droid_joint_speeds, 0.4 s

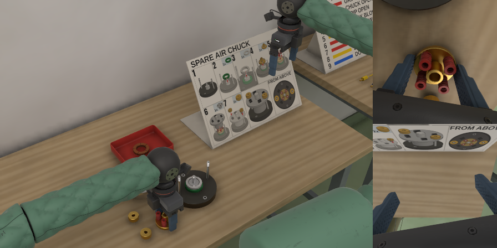R joints 18 110 1 103 113 -104 13, 532 -681 245, 0 0 -100, 0 -100 0, 110. L joints 103 19 -91 122 102 -86 -1, 517 -113 16, 0 0 -100, -97 23 0, 58. Torso joints 448. Camera -40 418 986, 52 -57 -64, -75 -67 -1

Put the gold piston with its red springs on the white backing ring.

[0.00, 0.00, 0.00, 0.00, 0.00, 0.00, 0.00, 0.00, 0.13, -0.05, 0.16, -0.11, 0.21, -0.12, -0.03, 0.54, -0.002]
